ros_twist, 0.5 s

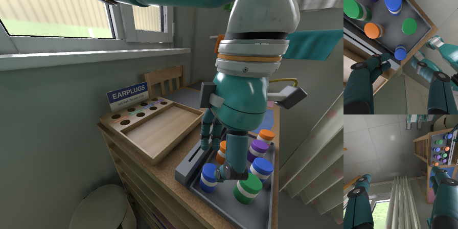R 429 -270 464, 0 0 -100, 0 100 0, 126, tips 0 -75 146, 12 74 147, -12 74 147. L 322 107 105, -1 1 -100, -73 -68 0, 44, tips 0 31 145, 12 -30 146, -12 -29 146. Base. Head 46 31. Camera 171 64 277, 59 61 -52, 72 -70 0

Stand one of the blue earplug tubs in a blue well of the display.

right_twist: {linear: {x: 0.000, y: 0.000, z: 0.000}, angular: {x: 0.00, y: 0.00, z: 0.00}}
right_gripper: {position: 0.126}
right_thumb: {thumb_x: 0.000, thumb_y: 0.000, thumb_z: 0.000}
right_index: {index_x: 0.000, index_y: 0.000, index_z: 0.000}
right_middle: {middle_x: 0.000, middle_y: 0.000, middle_z: 0.000}
left_twist: {linear: {x: 0.000, y: 0.001, z: -0.028}, angular: {x: 0.00, y: 0.00, z: 0.00}}
left_gripper: {position: 0.044}
left_thumb: {thumb_x: 0.000, thumb_y: 0.000, thumb_z: 0.000}
left_index: {index_x: 0.000, index_y: 0.000, index_z: 0.000}
left_middle: {middle_x: 0.000, middle_y: 0.000, middle_z: 0.000}
cmd_vel: {linear: {x: 0.000, y: 0.000}, angular: {z: 0.000}}
head: {pan: 0.00, tilt: 0.00}
